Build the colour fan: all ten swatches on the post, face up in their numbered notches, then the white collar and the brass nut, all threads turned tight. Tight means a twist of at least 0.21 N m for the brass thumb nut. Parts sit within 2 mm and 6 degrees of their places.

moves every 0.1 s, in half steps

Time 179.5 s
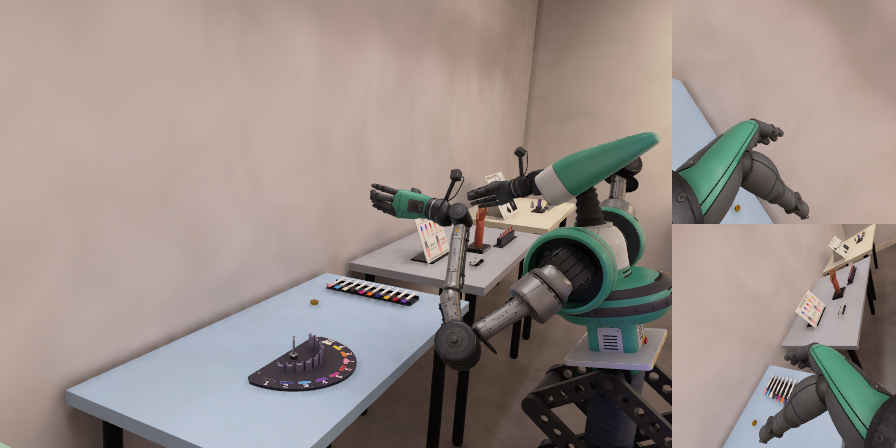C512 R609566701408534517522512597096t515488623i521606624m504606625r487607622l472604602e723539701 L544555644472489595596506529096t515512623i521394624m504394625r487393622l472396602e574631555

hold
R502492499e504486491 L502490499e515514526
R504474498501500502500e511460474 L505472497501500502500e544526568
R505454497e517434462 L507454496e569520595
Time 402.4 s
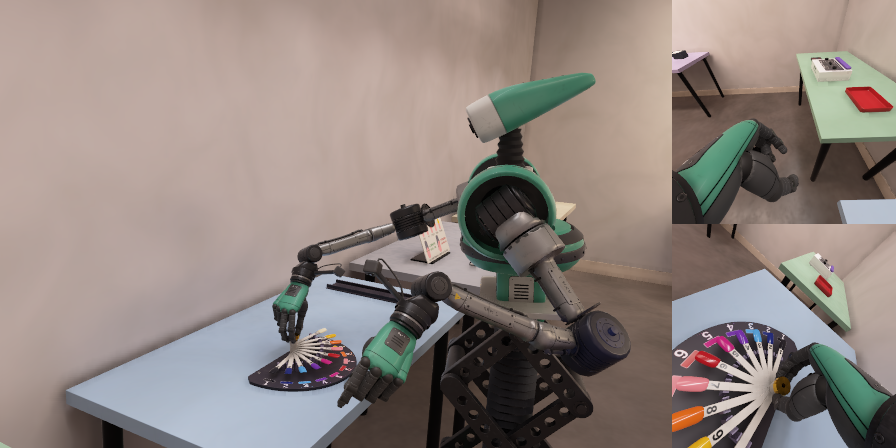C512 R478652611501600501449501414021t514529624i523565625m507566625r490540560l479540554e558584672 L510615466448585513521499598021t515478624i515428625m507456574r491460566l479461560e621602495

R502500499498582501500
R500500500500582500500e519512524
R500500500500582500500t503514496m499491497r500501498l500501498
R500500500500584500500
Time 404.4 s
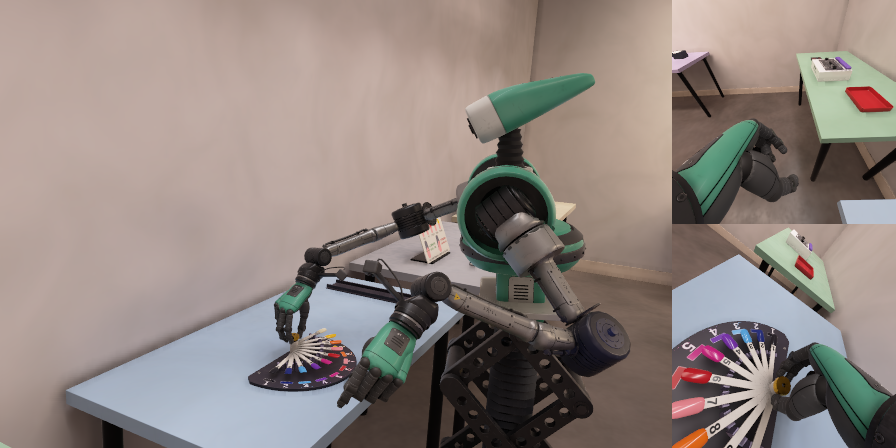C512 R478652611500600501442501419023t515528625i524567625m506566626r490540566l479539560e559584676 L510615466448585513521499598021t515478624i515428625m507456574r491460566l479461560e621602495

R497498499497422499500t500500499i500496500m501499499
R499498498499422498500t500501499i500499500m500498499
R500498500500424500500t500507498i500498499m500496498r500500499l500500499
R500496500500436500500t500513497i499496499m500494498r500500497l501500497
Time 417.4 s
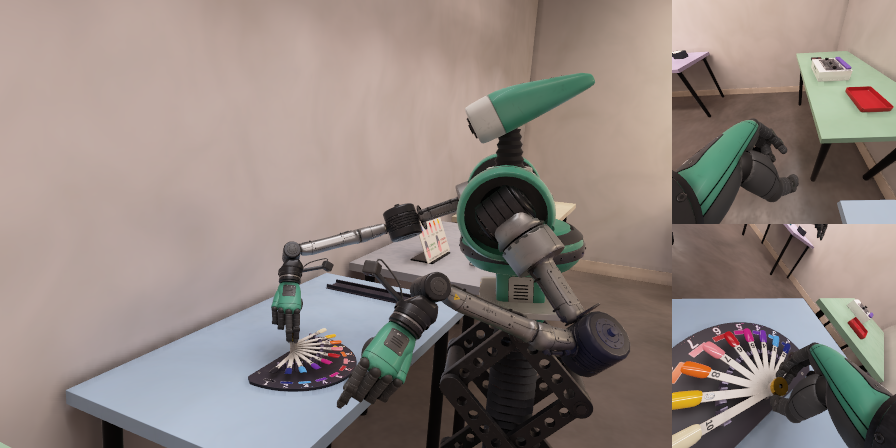C512 R478651611501600500501500400022t516527624i524565625m506563625r490540565l478539559e551581655 L510615466448585513521498598021t515478624i515428625m507456574r491460566l479461560e621602495

R499500503500530500500t501515496m499494498r500500497e515508551
R501500502500556500500t500513497m500495499r500500497l501501497
R503500501500566500500t500509498i499495499m500497499r500500497
R502500499500572500500r500500497l500500498
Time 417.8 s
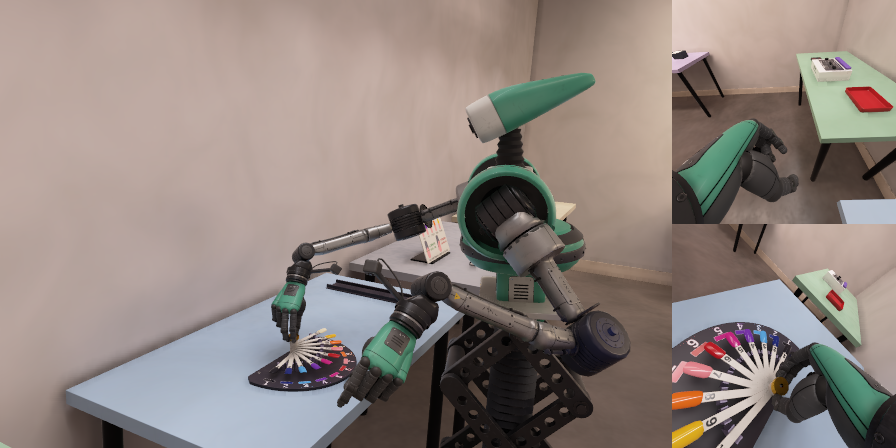C512 R478651611501600500465500406021t514528624i524565625m506563625r490540562l479540556e556584667 L510615466448585513521499598021t515478624i515428625m507456574r491460566l479461560e621602495

R502500499500576500500t502510498m500496498r500500497l500500498
R502500499498580501500t503509498i499496499l500500498e529514544
R502500499498582501500r500501497l500501498
R502502499500584500500t504511498i499495499m499495499l500501498
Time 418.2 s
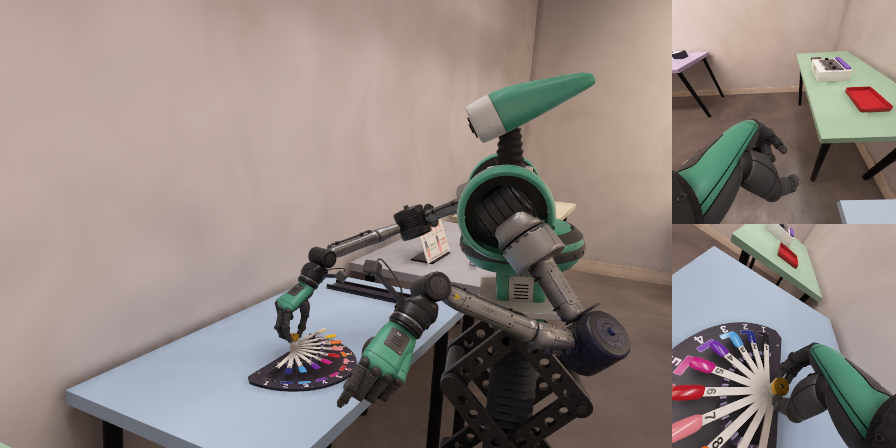C512 R478651611500600500420500440021t513528624i524564625m507563625r490541558l479541553e561585677 L510615466448585513521499598021t515478624i515428625m507456574r491460566l479461560e621602495

R501502497500584500500t504512497m499494498r500501498l500501498
R499500498500594500500t505514496i499494498r500501498
R499500498500610500500l500501499
R499500498500624500500r499501499
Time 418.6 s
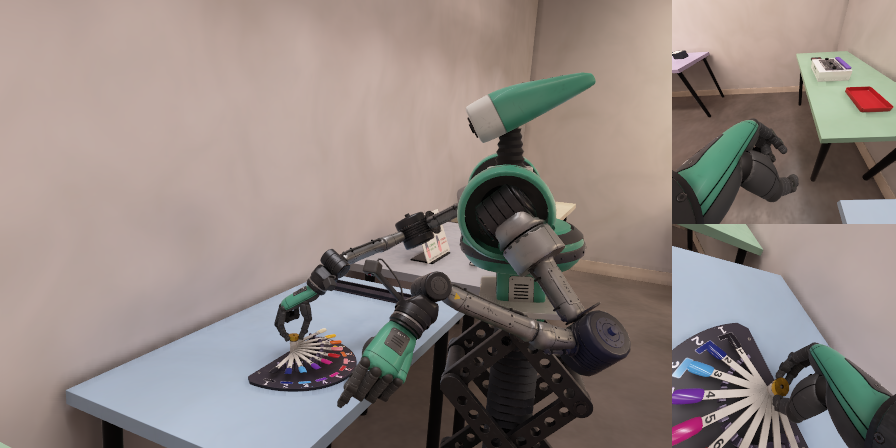C512 R478651611500600499400500504020t513528624i524564625m506563625r490542556l478542551e563591673 L510615466448585513521499598021t515478624i515428625m507456574r491460566l479461560e621602495

R497500499500630500500m500494498r499502499
R500500500503602501500t504507499i499498500m500497499r500501500
Rt502501500i500501500m500501500r501499500
R499500498502488499500t503499500i500502500e497492511
